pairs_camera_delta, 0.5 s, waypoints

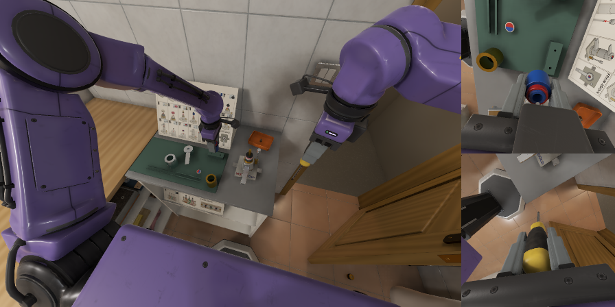R 194 -3 366, 0 58 81, 55 -68 49, 30. L -70 -34 652, -1 58 82, 25 -79 56, 37. Base. Head 14 54. Camera 654, 0 -58 -81

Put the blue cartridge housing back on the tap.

R: position x=+0 y=+0 z=+0 grip=-10 | L: position x=+135 y=-6 z=-52 rotation rx=-0.2 ry=+0.1 rz=-0.1 grip=-7 | base forward=+0 left=+0 turn_left=+0.0 | head pan=-0.1 tilt=-0.1
